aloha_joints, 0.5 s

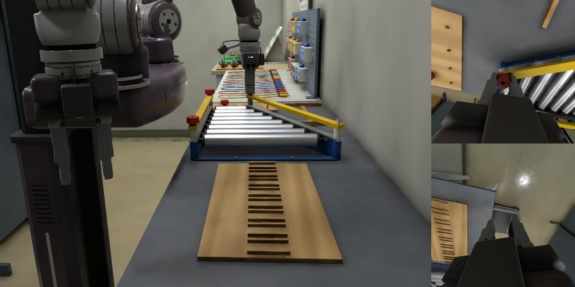R joints 81 -3 36 121 0 26 -14, 101 -444 148, 0 0 -100, -92 -40 0, 40. L joints 47 17 34 101 0 28 -42, 297 445 106, 0 0 -100, 9 -100 0, 29. Torso joints 704. Base. Camera 315 -929 325, -9 95 -28, 100 9 -3
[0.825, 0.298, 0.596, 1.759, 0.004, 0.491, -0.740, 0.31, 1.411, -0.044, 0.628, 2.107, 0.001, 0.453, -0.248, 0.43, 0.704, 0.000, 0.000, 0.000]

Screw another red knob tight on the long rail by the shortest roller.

[0.824, 0.304, 0.593, 1.754, 0.002, 0.495, -1.254, 0.00, 1.410, -0.044, 0.628, 2.107, 0.001, 0.453, -0.247, 0.43, 0.704, 0.000, 0.000, 0.000]
